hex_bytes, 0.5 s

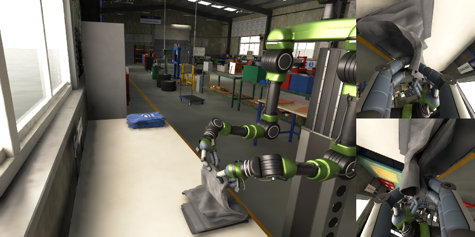R 169 528 982, 11 76 -65, 77 35 53, 0, tips 0 -8 142, 12 10 145, -12 9 145. L 206 528 874, -30 76 58, -94 -35 -3, 0, tips 0 7 142, 12 -10 145, -12 -9 144. Base. Camera 746, 1 28 96, 100 -3 0

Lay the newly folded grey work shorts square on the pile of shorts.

99372297869D788931FFF80080080080080080080080080099E8D39709537626C8FFF800800800800800800800800800800800800
